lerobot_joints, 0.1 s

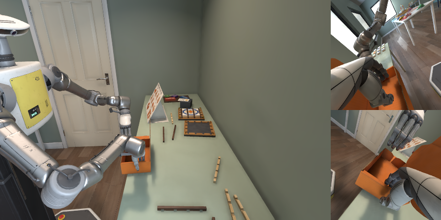R joints 44 30 -65 96 66 -53 -25, 550 12 833, 0 -1 -100, 3 100 -1, 28, tips 16 37 134, 25 81 136, 6 82 135, -12 82 131. L joints 18 49 -34 127 72 -65 -28, 472 158 932, 1 -11 -99, -15 98 -11, 48, tips 13 -19 134, 25 -83 136, 7 -83 135, -11 -83 132. Torso joints 836. Base. Camera 651 -824 1524, 7 92 -39, 100 -9 -2
{"right_j1.pos": 43.7, "right_j2.pos": 29.7, "right_j3.pos": -64.9, "right_j4.pos": 96.2, "right_j5.pos": 66.2, "right_j6.pos": -52.9, "right_j7.pos": -25.0, "right_grip.pos": 27, "right_thumb_x.pos": 16.3, "right_thumb_y.pos": 36.8, "right_thumb_z.pos": 134.3, "right_index_x.pos": 25.5, "right_index_y.pos": 81.0, "right_index_z.pos": 135.5, "right_middle_x.pos": 6.5, "right_middle_y.pos": 82.0, "right_middle_z.pos": 135.2, "right_ring_x.pos": -11.8, "right_ring_y.pos": 82.4, "right_ring_z.pos": 131.2, "left_j1.pos": 18.3, "left_j2.pos": 49.5, "left_j3.pos": -33.8, "left_j4.pos": 126.7, "left_j5.pos": 72.2, "left_j6.pos": -64.7, "left_j7.pos": -27.9, "left_grip.pos": 46, "left_thumb_x.pos": 13.4, "left_thumb_y.pos": -18.8, "left_thumb_z.pos": 133.7, "left_index_x.pos": 24.5, "left_index_y.pos": -82.6, "left_index_z.pos": 135.6, "left_middle_x.pos": 6.7, "left_middle_y.pos": -83.0, "left_middle_z.pos": 135.1, "left_ring_x.pos": -11.2, "left_ring_y.pos": -83.4, "left_ring_z.pos": 131.7, "t1.pos": 835.7, "forward.pos": 0.0, "left.pos": 0.0, "turn_left.pos": 0.0}

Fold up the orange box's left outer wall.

{"right_j1.pos": 45.8, "right_j2.pos": 31.0, "right_j3.pos": -63.6, "right_j4.pos": 100.4, "right_j5.pos": 66.8, "right_j6.pos": -55.9, "right_j7.pos": -21.3, "right_grip.pos": 53, "right_thumb_x.pos": 13.3, "right_thumb_y.pos": 18.8, "right_thumb_z.pos": 134.3, "right_index_x.pos": 24.5, "right_index_y.pos": 91.0, "right_index_z.pos": 135.5, "right_middle_x.pos": 6.5, "right_middle_y.pos": 93.0, "right_middle_z.pos": 135.2, "right_ring_x.pos": -11.9, "right_ring_y.pos": 92.4, "right_ring_z.pos": 131.2, "left_j1.pos": 10.2, "left_j2.pos": 55.3, "left_j3.pos": -28.8, "left_j4.pos": 128.4, "left_j5.pos": 71.4, "left_j6.pos": -61.1, "left_j7.pos": -27.3, "left_grip.pos": 46, "left_thumb_x.pos": 13.5, "left_thumb_y.pos": -18.3, "left_thumb_z.pos": 133.7, "left_index_x.pos": 24.6, "left_index_y.pos": -82.3, "left_index_z.pos": 135.7, "left_middle_x.pos": 6.7, "left_middle_y.pos": -82.8, "left_middle_z.pos": 135.0, "left_ring_x.pos": -11.2, "left_ring_y.pos": -83.3, "left_ring_z.pos": 131.7, "t1.pos": 836.1, "forward.pos": 0.0, "left.pos": 0.1, "turn_left.pos": 0.0}
